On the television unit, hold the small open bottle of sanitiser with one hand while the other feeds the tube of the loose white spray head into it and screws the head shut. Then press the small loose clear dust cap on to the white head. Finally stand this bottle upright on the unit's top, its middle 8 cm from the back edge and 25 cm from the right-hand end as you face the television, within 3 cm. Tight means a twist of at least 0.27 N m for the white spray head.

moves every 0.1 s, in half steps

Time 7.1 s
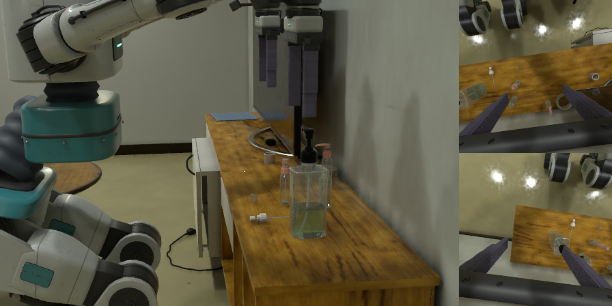C514 R531547528500600500491500600128e480491474 L521547640500600500491500600128e461491684

R500500500500500500495 L500500500500500500496
R504500514501498498500 L486512491498484508500
R508500534500496494488 L464530480495460522492
R513500552501496490500 L450542472493444529500
R516500564502494486482 L448542467488440530496
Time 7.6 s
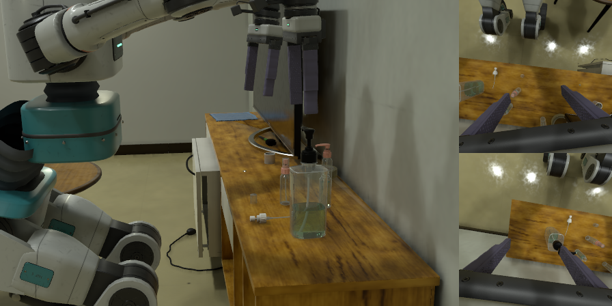C514 R533547537506600501489500599109e482490478 L513554635485599493460500592116e463494683

R519500573502492486500 L446544464484440531500e493524517
R521500580503492484492 L449544463481438528495
R520500582503492484500 L451540462478438524500
R520498582504492482492 L454540460474440521496
R522500583504492482500 L456540459471440518500
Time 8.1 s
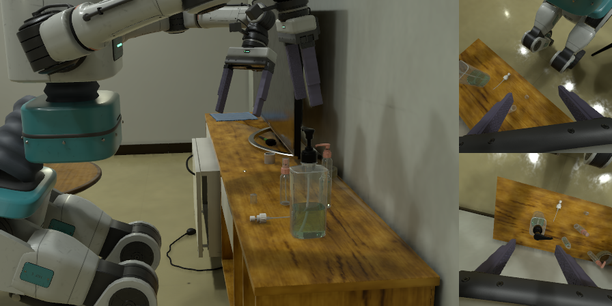C514 R539547559521598504481500598093e487489490 L499566624475589461416501554107e456503692

R522500583505492485492 L458540460470440516496
R520502582505490485500e511494552 L461540463469440513500
R519508579505492483493 L463540463468438509496
R519518579505492483500 L465538464467438504500
R520528577505492485496 L467538464466440500496
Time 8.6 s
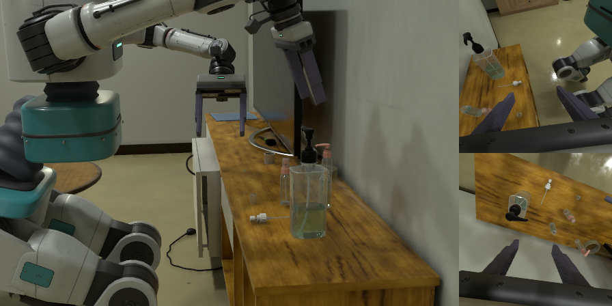C514 R545550582534594510473500596074e491489505 L489577614502570428400500497095e433514707

R517540566504494487500 L468538467466440495500
R513556552504494489496 L470538469467440492496
R509556537502496492500 L478530478473450492500
R505542523504498495500 L485520487483464493500
R502530515503498497500 L489512488488474492500e489502501
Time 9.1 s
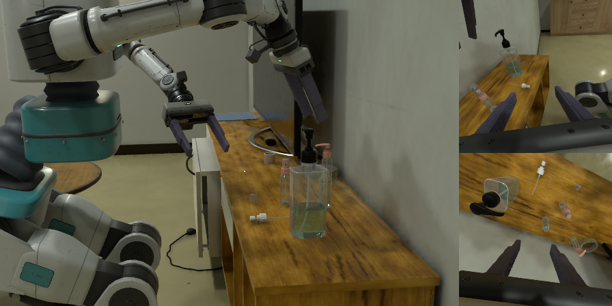C514 R547563593541590513470500595070e493496514 L482585607541550424412500453091e412518711

R502528513501498498500 L488506484486478491500e510496501
R502530513501498498500 L488512490488478492500
R504536514501498496497 L489524494490472493496
R505552518501498496500 L483526488487464489500
R505564523501498496500 L481524488486460485500e561558486
